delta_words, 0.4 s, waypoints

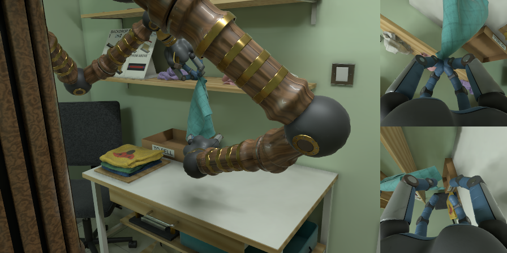R 43 417 1127, 13 21 97, -72 69 -5, 49, tips 0 -35 179, 34 0 179, 0 34 179, -34 0 179. L 24 158 1281, 50 74 45, -60 68 -43, 3, tips 0 14 175, 11 -1 172, 0 -9 172, -8 3 172. Base. Camera 617, -1 28 96, 100 4 0

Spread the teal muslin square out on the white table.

R close 1i500500500m500499500r500500500 L right 0 tipaway 0 close 3t500486491i480501486m501520486r518497487
